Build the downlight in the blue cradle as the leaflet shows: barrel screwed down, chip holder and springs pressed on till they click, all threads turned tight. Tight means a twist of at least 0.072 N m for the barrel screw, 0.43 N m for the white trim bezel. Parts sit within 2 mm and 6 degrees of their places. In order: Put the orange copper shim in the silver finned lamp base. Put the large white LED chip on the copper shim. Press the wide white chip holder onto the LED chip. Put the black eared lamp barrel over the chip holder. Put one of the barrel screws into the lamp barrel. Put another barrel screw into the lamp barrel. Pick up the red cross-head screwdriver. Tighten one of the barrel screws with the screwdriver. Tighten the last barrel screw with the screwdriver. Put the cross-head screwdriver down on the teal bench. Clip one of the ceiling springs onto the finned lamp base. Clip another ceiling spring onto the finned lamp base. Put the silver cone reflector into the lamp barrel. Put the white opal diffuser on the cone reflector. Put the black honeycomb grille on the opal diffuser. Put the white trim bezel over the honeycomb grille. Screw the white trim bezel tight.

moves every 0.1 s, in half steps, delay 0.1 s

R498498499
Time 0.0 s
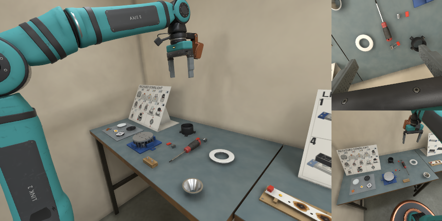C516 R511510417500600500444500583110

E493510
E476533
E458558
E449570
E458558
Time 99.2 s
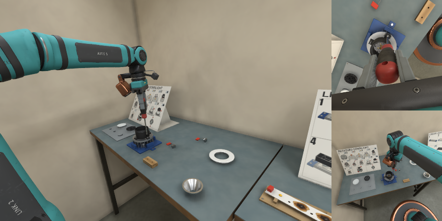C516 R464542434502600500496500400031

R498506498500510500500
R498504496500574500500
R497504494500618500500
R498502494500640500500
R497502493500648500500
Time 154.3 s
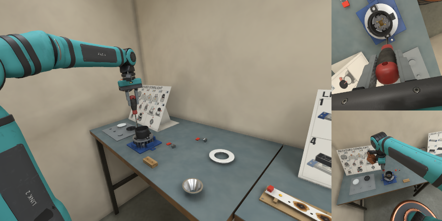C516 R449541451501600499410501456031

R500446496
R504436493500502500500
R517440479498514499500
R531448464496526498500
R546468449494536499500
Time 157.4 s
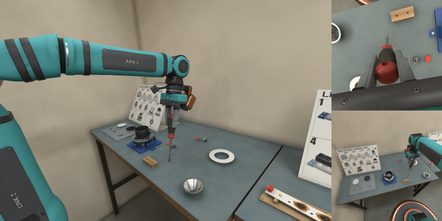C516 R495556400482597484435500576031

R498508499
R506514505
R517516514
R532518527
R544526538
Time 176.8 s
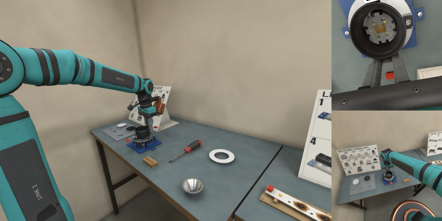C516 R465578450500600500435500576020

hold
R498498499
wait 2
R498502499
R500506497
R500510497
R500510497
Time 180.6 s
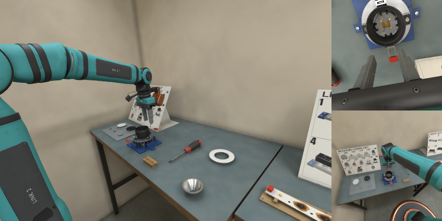C516 R466564447501600501435500576051

R526494443507500492500
R529504433506500490500
R539512415508500488500
R546516397509500487500
R552520381513502485500
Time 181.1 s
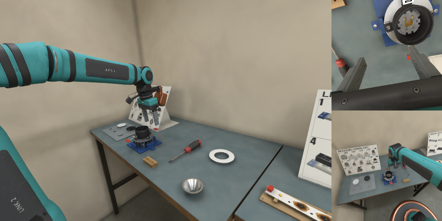C516 R473564432508599507435500576078

R556524374514502483500
R558524371514502483500
R559524369513500482500
R559524369513500482500
R559524369513500482500
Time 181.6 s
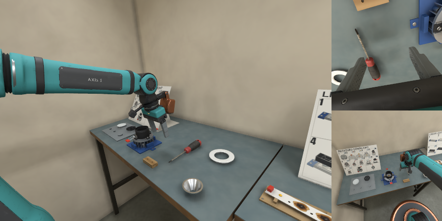C516 R484569410517597516435499576078

R557524372513502482500
R556522374513502482500
R554522375510502482500
R555522376510502482500
R555520379510502482500
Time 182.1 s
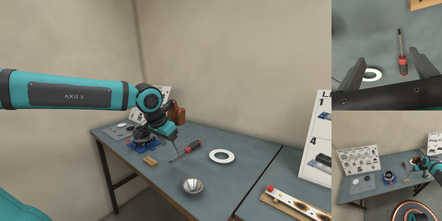C516 R495574384528593525435499576078

R554522381511502483500
R553520382510502485500
R551520386510502485500
R544522404509502486500
R531528432
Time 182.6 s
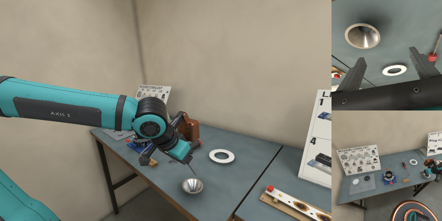C516 R506578361537587532436499577078

R516528462502500494500
R507518482
hold
hold
hold
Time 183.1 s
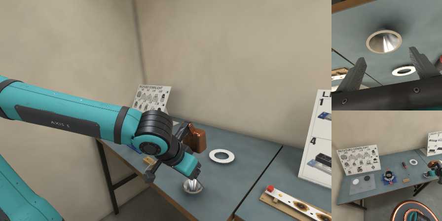C516 R509582355540585534436500577078

R498510499
R498522499
R498530499
R498528499
R498518499
R498510499
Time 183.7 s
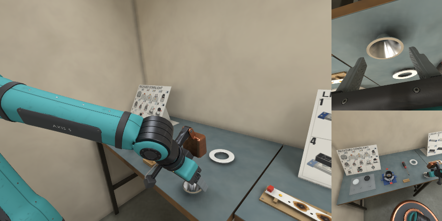C516 R509586355540585534436500577078

hold
R500500500500500500497
R500498500500500500496
hold
R498498499500500500497
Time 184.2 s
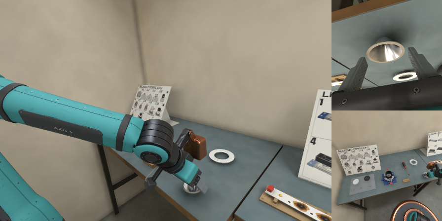C516 R509588355540585533436500577074

hold
R498498499500500500497
hold
R498498499500500500497
hold
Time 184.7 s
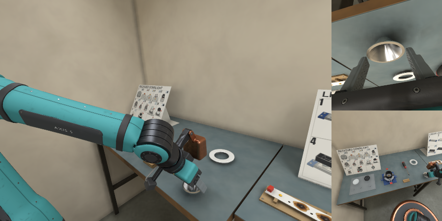C516 R509588355540585533436500577068

R498498499500500500497
hold
R498498499500500500497
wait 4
R498492499
R499482502
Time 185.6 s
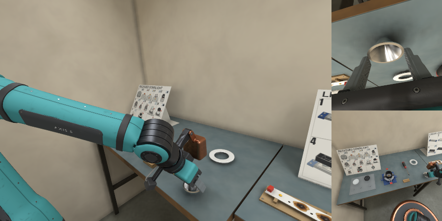C516 R509588355540585533436500577061

R490472515
R479464535
R462456562
R449448583
R441444599
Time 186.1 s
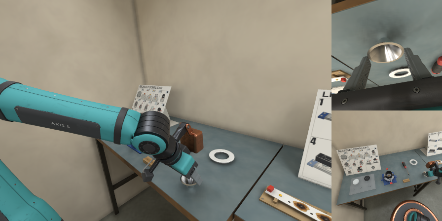C516 R507583359540586533436500577061

R437442606
R435444610
R435444610
R436448608
R436452605
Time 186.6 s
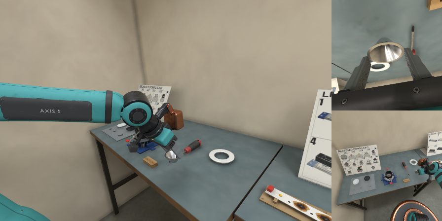C516 R494572380540586532436501577061

R436458605
R436464608
R435470610
R434474614
R433478616
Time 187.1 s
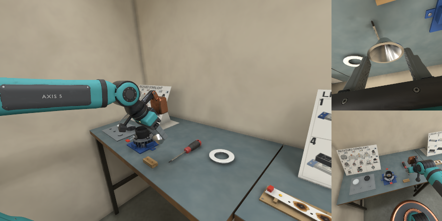C516 R481563403541585532436501577061

R430482619
R429486623
R428490625
R429492620
R431492614
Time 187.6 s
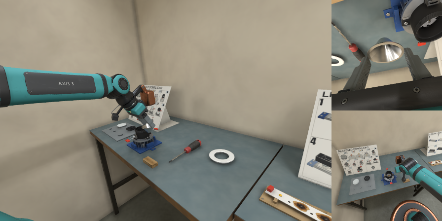C516 R468560425541585533436501577061

R441498596502500501500
R457508571
R476516542
R486514520
hold
